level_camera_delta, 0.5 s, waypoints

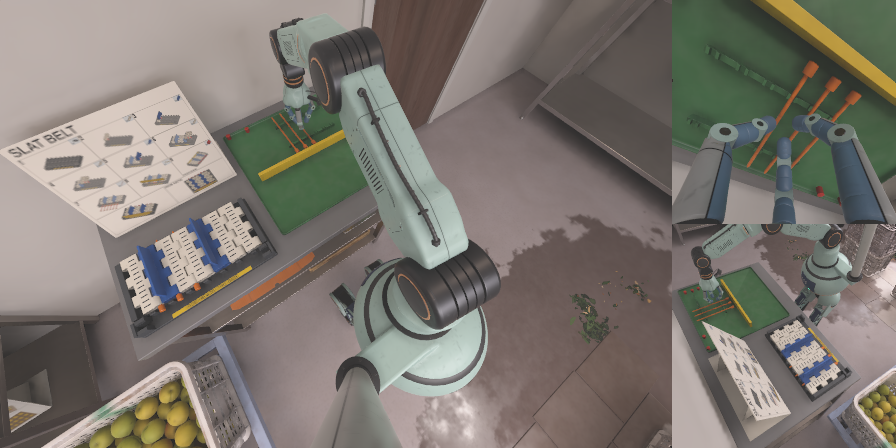R -127 618 660, 0 100 -1, -82 0 -57, 22, tips 0 -19 146, 17 10 147, -16 10 147. Base. Head -34 68. Camera 1481, 0 92 38, 100 0 0

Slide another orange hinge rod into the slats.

R500506502501500500501i501500499m500500499 B500500500 E501500
